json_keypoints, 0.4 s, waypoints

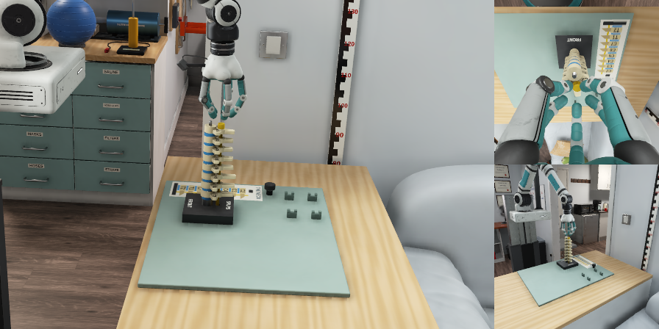R 508 189 293, 3 2 -100, 82 58 4, 30, tips 0 -23 147, 22 -7 147, 14 18 147, -13 19 147, -22 -7 147. Base. Camera 529 -1547 802, 3 94 -35, 100 -1 6
{"arm": {"points": [504.9, 185.8, 413.3, 488.0, 174.1, 292.5, 528.8, 203.0, 294.3], "thumb": [0.0, -23.2, 146.8], "index": [21.5, -7.4, 147.0], "middle": [13.7, 18.2, 146.8], "ring": [-13.4, 18.9, 147.0], "little": [-22.4, -7.4, 146.6]}, "base": [0.0, 0.0, 0.000]}

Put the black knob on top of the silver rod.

{"arm": {"points": [508.0, 186.7, 423.5, 487.1, 172.5, 303.5, 528.4, 201.8, 303.5], "thumb": [0.0, -23.6, 146.8], "index": [21.7, -7.3, 147.0], "middle": [13.9, 18.2, 147.2], "ring": [-14.1, 19.2, 147.2], "little": [-21.5, -7.5, 146.5]}, "base": [-0.2, 0.3, 0.000]}
